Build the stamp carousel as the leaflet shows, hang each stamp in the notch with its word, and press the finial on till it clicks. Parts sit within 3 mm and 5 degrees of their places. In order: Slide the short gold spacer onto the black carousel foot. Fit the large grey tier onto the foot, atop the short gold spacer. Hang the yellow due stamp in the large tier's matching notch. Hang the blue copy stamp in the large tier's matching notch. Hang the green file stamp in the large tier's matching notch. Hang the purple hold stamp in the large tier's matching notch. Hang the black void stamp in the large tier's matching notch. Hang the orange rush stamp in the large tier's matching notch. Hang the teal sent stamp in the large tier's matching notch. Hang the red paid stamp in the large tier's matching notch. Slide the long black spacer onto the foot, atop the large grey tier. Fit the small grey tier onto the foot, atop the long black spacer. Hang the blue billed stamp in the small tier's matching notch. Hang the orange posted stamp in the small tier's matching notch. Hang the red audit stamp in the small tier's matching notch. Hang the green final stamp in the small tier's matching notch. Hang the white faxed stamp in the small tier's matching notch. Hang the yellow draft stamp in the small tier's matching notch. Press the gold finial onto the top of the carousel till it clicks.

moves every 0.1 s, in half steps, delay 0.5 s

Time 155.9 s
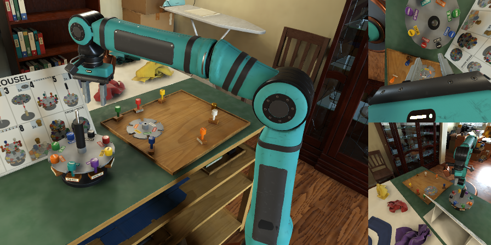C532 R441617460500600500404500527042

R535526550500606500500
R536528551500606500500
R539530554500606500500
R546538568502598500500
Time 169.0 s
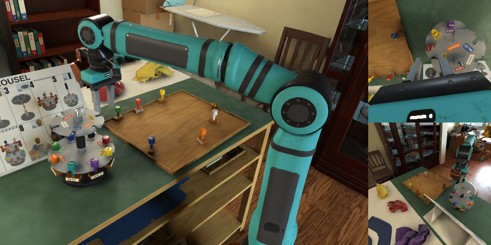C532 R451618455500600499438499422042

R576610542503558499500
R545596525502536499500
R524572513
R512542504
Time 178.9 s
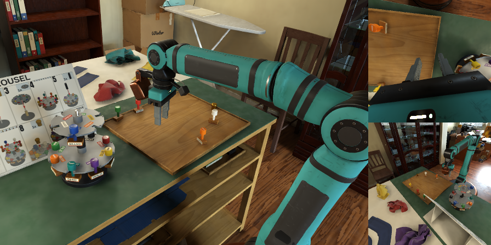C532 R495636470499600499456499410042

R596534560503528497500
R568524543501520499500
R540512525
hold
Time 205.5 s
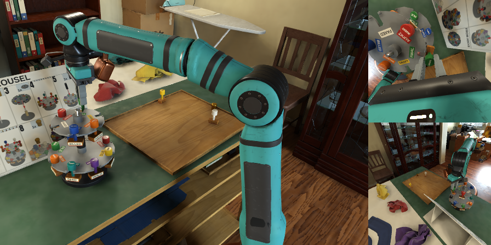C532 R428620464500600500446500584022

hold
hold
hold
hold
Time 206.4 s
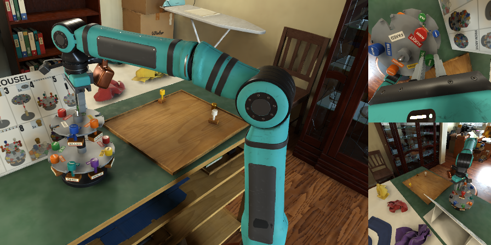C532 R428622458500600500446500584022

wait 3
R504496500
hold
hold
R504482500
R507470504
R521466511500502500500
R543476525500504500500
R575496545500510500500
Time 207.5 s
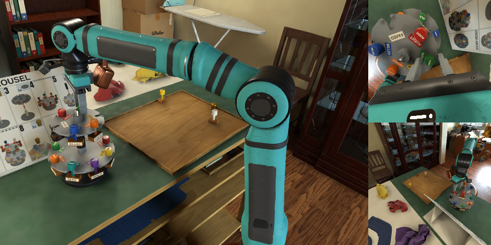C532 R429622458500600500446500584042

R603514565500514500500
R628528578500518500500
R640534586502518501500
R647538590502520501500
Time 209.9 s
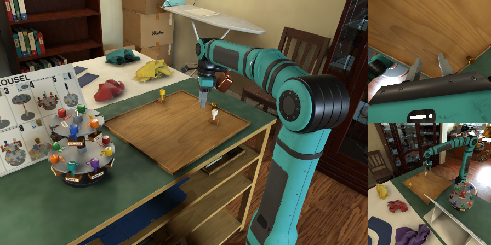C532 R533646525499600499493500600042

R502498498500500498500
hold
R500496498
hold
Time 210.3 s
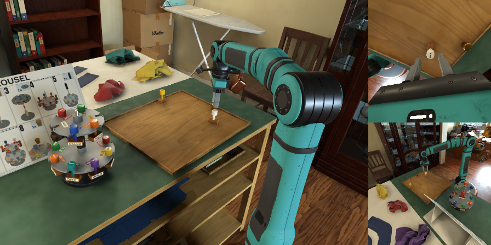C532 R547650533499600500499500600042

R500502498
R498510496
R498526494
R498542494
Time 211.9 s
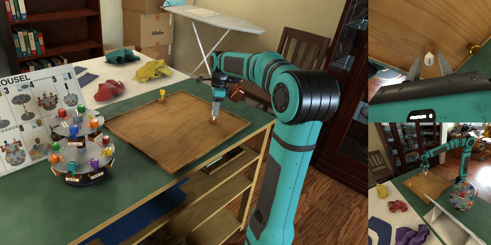C532 R547660533500600500500500600042

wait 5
R498498496
R496498494
hold
R498498496
hold
hold
R500484498
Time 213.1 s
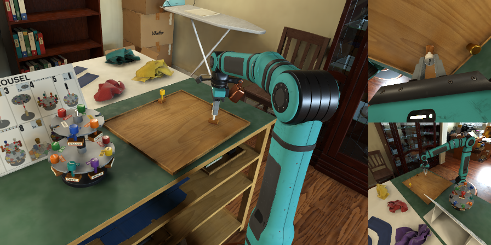C532 R547661533500600500500500600022

R500464498
R500426498
R500390496
R496356496
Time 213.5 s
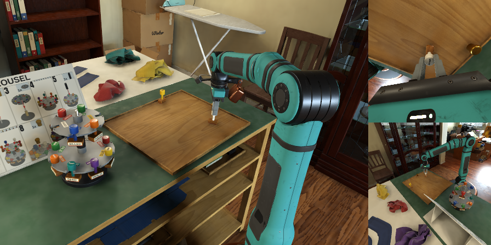C532 R547661533500600500500500600022

R490338490500496500500
R468336474500484500500
R442348454500468500500
R409380428500452500500
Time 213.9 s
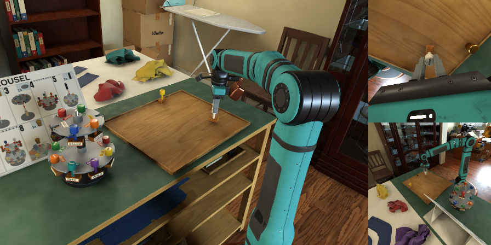C532 R547657533500600500500500600022

R386414408500438500500
R370442396500430500500
R362458390500426502500
R359466390499424502500
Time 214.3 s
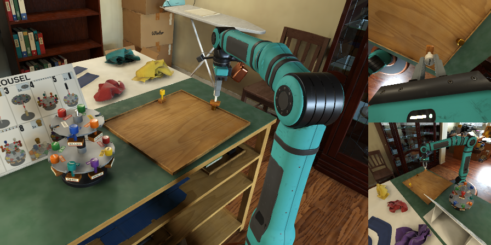C532 R546634532500600500498500600022

R359468388499424502500
R358470388499422502500
R359470388499422502500
R358470386499422502500
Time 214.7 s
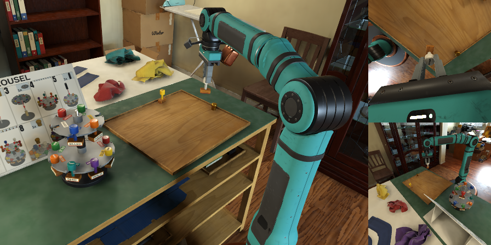C532 R530618520501600500469500595022

R357470387499424501500
R358472386498424501500
R359470389498424501500
R358472390496424502500
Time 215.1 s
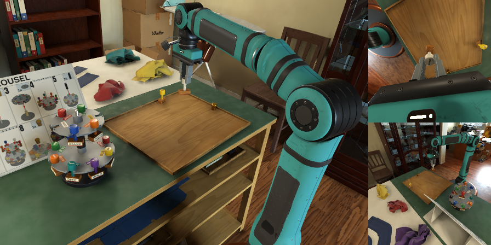C532 R508613504501600501434500575022

R357472389496422501500
R357472390499422502500
R358470387498422502500
R358470389498424502500
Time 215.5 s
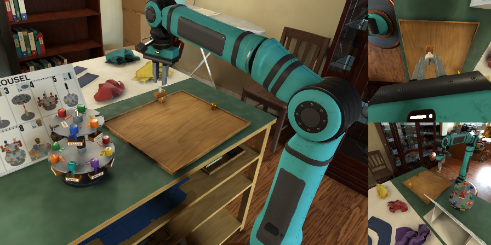C532 R486608486501600501409500542022

R359470388498424502500
R358472390498424502500
R358472387499424502500
R360476388499424502500
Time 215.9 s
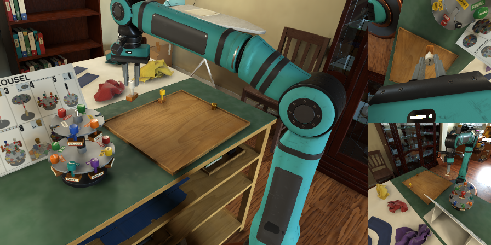C532 R464604470501600500400501502022

R362488389499424502500
R376518401497432501500
R395554417497442500500
R427590443497460500500
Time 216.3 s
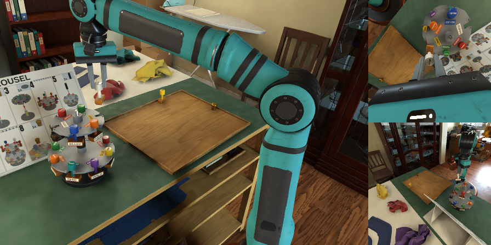C532 R442599453500600501408500462022

R458612465498476501500
R481604484
R495580493
R501546497
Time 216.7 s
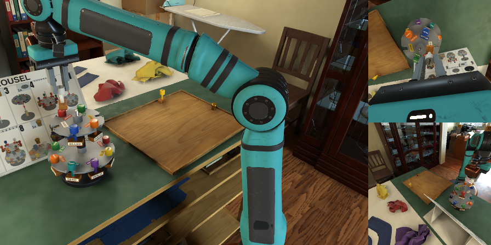C532 R420597436500600501430501429022

hold
hold
hold
hold
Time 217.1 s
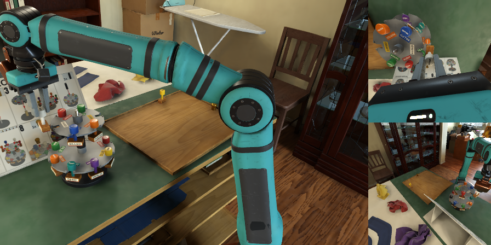C532 R411612428500600500444500417022

hold
hold
hold
R506498501
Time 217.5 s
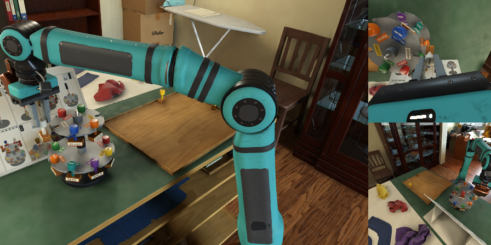C532 R410618428500600500444500417022

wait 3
R503496501
hold
R504496502
R509500506
R516504513
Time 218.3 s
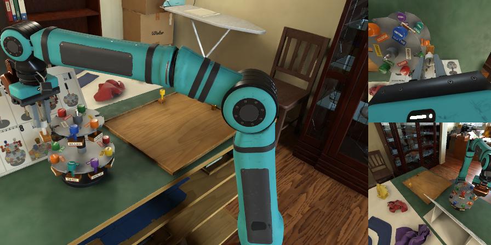C532 R411618428500600500444500417022

R525508519
R530508523
R534506525
R533504524
R527506518
R519508511
R512508507
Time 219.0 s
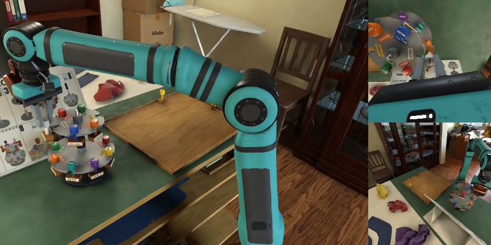C532 R412619430500600500444500417022

hold
hold
hold
hold
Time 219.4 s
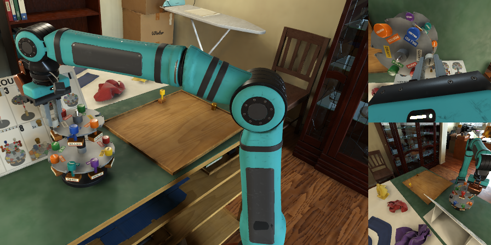C532 R417620434500600500444499417022

R503498501500500500520
hold
hold
hold
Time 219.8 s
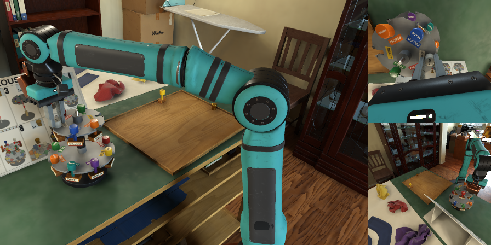C532 R418622435500600500444500417022

R503496498
hold
hold
hold
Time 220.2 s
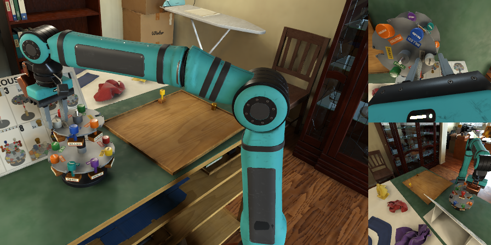C532 R418622435500600500444500417042

R503484501
R504468502500498500500
R508438512500496500500
R515420526500492500500
R530426552500484500500
R545450583500476500500
R558486612500466500500
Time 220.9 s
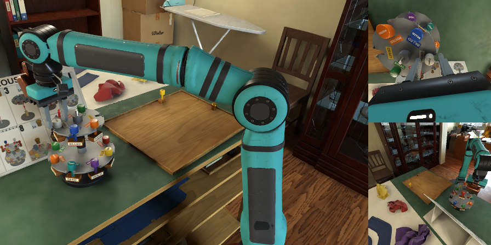C532 R418621434500600500444500417042

R569516631500460500500
R573534642500456500500
R576544646502456499500
R577544648503456501500
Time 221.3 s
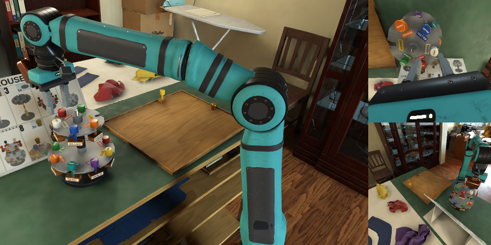C532 R420610439500600500449500414042

R577546648502456499500
R578546650502456500500
R578548648502456500500
R578548650502454500500
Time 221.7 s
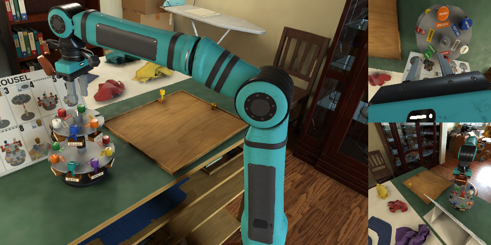C532 R430613459500600499468499405042

R577546648500454500500
R578546648500454500500
R576548649502456500500
R576548649502456500500
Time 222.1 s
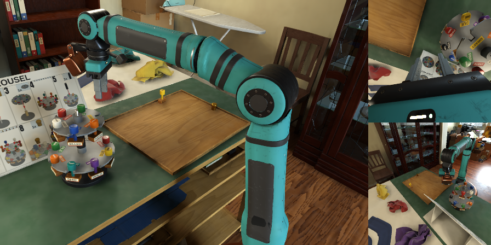C532 R442620482500600499491499400042

R576548649502456500500
R576546649502456500500
R576548650503456499500
R577548650503454499500
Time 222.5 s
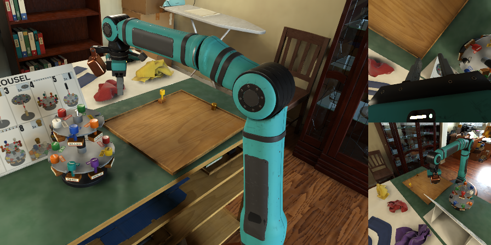C532 R453628506500600499516499401042

R575548649503454499500
R575548649501454498500
R574546647501456498500
R571544639501458498500
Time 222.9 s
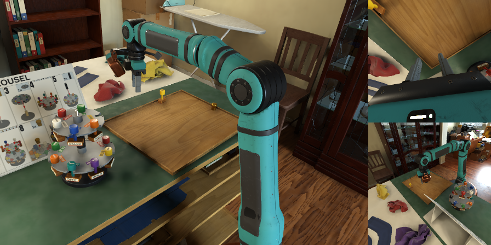C532 R465635529499600499539500408042

R563540625500464500500
R549530595501472501500
R534520565503480500500
R518510535503488500500
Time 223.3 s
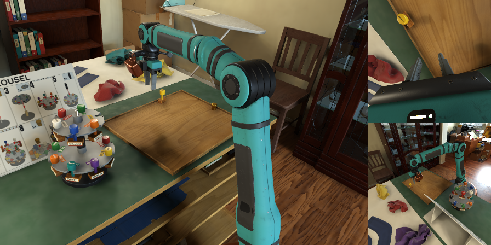C532 R476643552500600500560500420042

hold
hold
R500498500
hold
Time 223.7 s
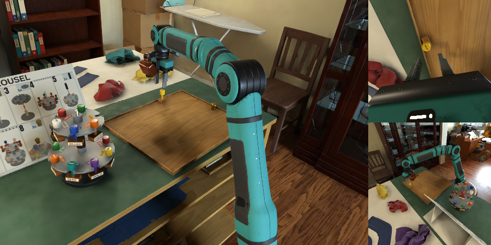C532 R486650572499600499574500433042

hold
hold
hold
R498496494
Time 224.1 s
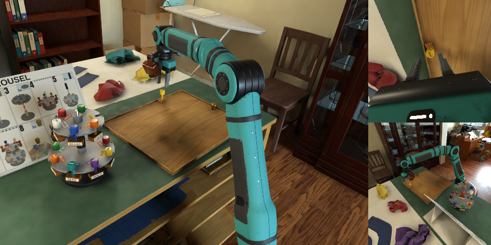C532 R488651575499600500577500436042

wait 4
R500506497
R500518497
R500534497
R500546497
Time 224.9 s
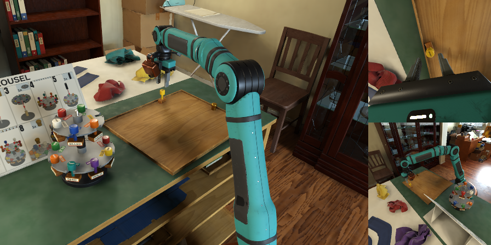C532 R487650575500600500577500436042

R500546497
R502540496
R500526497
hold
R500504497
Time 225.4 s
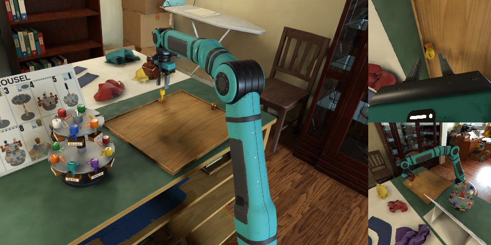C532 R487654574500600500577500436042

R500500497
R500498497500500500460
R500498497500500500460
R500496497500500500471
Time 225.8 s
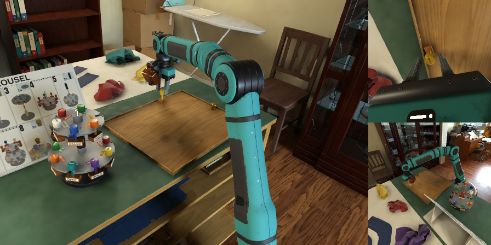C532 R487660574500600500577500436042

hold
hold
hold
hold
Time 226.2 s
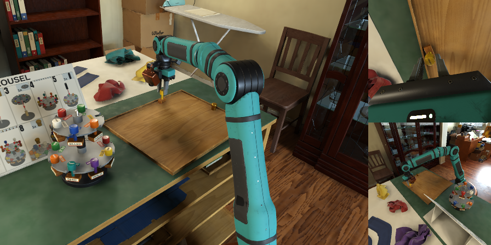C532 R487661574500600500577500436023

hold
R499484498
R499470496500502500500
R493450480500510500500
R486440455500520500500
R474438417502538499500
R463442382500554500500
R455446358500566500500
R452448345500574500500
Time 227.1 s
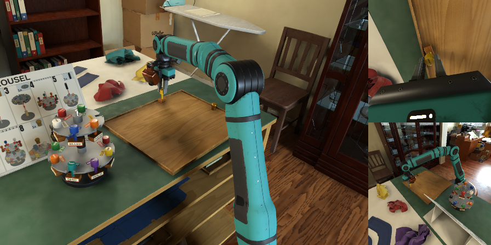C532 R487659574500600500577500436022

R449450341500576500500
R449450340500576500500
R450450339499576502500
R450450339499576502500
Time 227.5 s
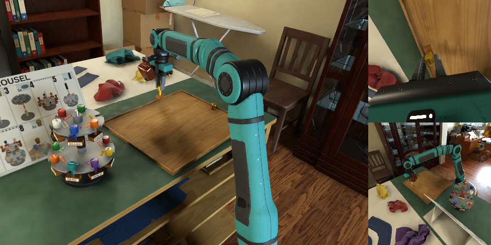C532 R484651565500600500565500424022

R450448338498578502500
R450450338498578500500
R449448340498578500500
R450450341500576500500
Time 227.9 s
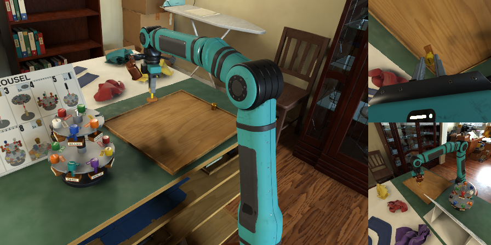C532 R476643541500600501530501405022

R450448341500576502500
R451450339499576503500
R452450340498578501500
R451450341498578501500
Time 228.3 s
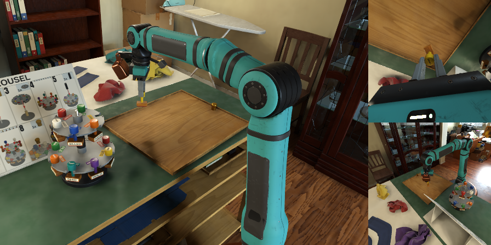C532 R468636516500600500489500401022

R453452351498572501500
R458456365499564501500
R467466396499550501500
R478476426499536502500
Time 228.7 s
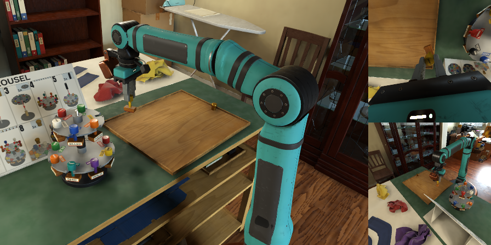C532 R460628491500600501450501414022

R488486459
R495492481498510499500
hold
hold
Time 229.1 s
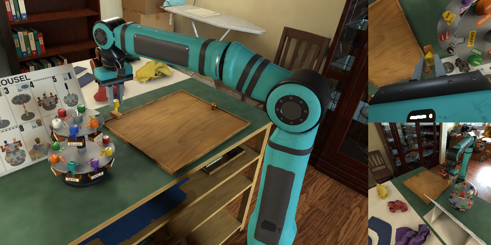C532 R453621467500600501420500440022

hold
hold
hold
hold
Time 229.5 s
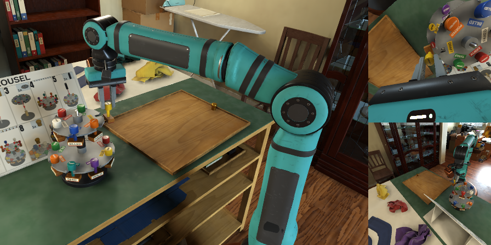C532 R450618458500600500412500453022

R506498501
hold
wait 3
R496502495
R488506489
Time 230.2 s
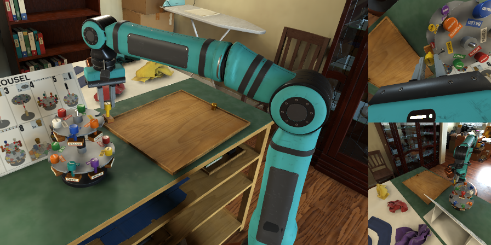C532 R450618458500600500411500454022

R478510482
R472510476
R470508475
R472506476
R478508482
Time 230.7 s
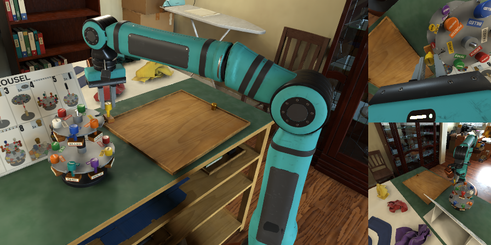C532 R450618458500600500411500454022

R484510487
hold
R499504497
hold
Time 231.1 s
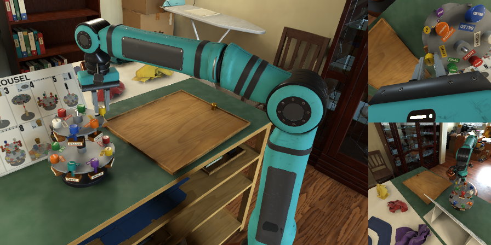C532 R445620454501600500411500454022

hold
R503498499
hold
R503498499500500500520
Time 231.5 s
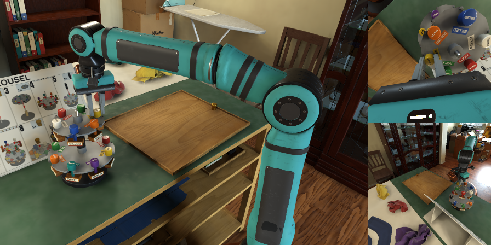C532 R442622452501600500411500454022

hold
hold
hold
hold
hold
